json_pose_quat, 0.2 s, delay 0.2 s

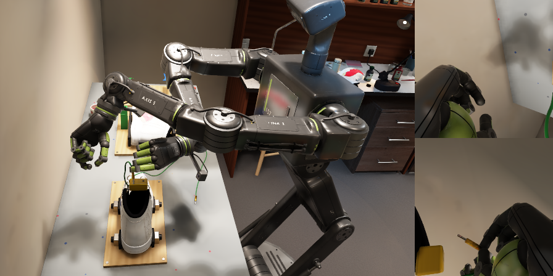R 561 77 1070, 92 -20 -34, 35 81 47, 0, tips 17 38 106, 19 51 108, 7 45 63, -10 43 56, -22 41 51. L 649 57 1066, 13 84 -53, -69 46 55, 5, tips 18 -32 106, 18 -62 108, 7 -43 74, -10 -40 66, -21 -39 59. Base. Camera 655 782 1657, -33 -76 -56, -94 32 11
{"right": {"position": [0.561, 0.077, 1.070], "rotation": [0.565, 0.295, 0.765, 0.090], "gripper": 0.000, "thumb": [0.017, 0.038, 0.106], "index": [0.019, 0.051, 0.108], "middle": [0.007, 0.045, 0.063], "ring": [-0.010, 0.043, 0.056], "little": [-0.022, 0.041, 0.051]}, "left": {"position": [0.649, 0.057, 1.066], "rotation": [0.234, -0.302, 0.821, 0.424], "gripper": 0.005, "thumb": [0.018, -0.032, 0.106], "index": [0.018, -0.062, 0.108], "middle": [0.007, -0.043, 0.074], "ring": [-0.010, -0.040, 0.066], "little": [-0.021, -0.039, 0.059]}, "base": [0.000, 0.000, 0.000]}

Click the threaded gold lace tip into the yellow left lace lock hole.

{"right": {"position": [0.559, 0.072, 1.069], "rotation": [0.620, 0.131, 0.774, -0.021], "thumb": [0.019, 0.046, 0.102], "index": [0.021, 0.043, 0.103], "little": [-0.021, 0.042, 0.052]}, "left": {"position": [0.614, 0.041, 1.056], "rotation": [0.244, -0.268, 0.805, 0.470], "gripper": 0.006}}
